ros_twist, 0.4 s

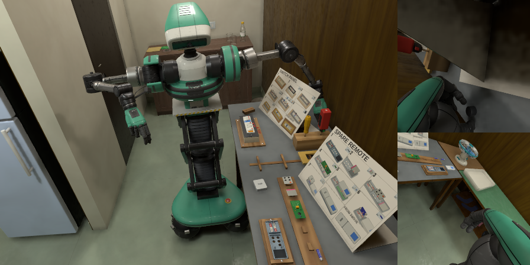R 412 -252 316, 1 0 -100, 91 41 1, 66, tips 16 6 125, 23 87 126, 6 87 126, -10 40 66, -21 39 60. L 53 742 27, 7 39 -92, -89 44 12, 19, tips 15 -23 124, 15 -70 125, 7 -44 74, -10 -40 66, -21 -39 59. Base. Camera 1434 -18 993, -83 1 -56, 8 99 -10

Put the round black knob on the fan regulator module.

right_twist: {linear: {x: 0.000, y: 0.000, z: 0.000}, angular: {x: 0.00, y: 0.00, z: 0.00}}
right_gripper: {position: 0.066}
right_thumb: {thumb_x: 0.000, thumb_y: 0.000, thumb_z: 0.000}
right_index: {index_x: 0.000, index_y: 0.000, index_z: 0.000}
right_middle: {middle_x: 0.000, middle_y: 0.000, middle_z: 0.000}
right_ring: {ring_x: 0.000, ring_y: 0.000, ring_z: 0.000}
right_little: {little_x: 0.000, little_y: 0.000, little_z: 0.000}
left_twist: {linear: {x: 0.003, y: 0.002, z: -0.022}, angular: {x: -0.06, y: -0.02, z: 0.07}}
left_gripper: {position: 0.019}
left_thumb: {thumb_x: 0.000, thumb_y: 0.000, thumb_z: 0.000}
left_index: {index_x: 0.000, index_y: 0.000, index_z: 0.000}
left_middle: {middle_x: 0.000, middle_y: 0.000, middle_z: 0.000}
left_ring: {ring_x: 0.000, ring_y: 0.000, ring_z: 0.000}
left_little: {little_x: 0.000, little_y: 0.000, little_z: 0.000}
cmd_vel: {linear: {x: 0.000, y: 0.000}, angular: {z: 0.000}}
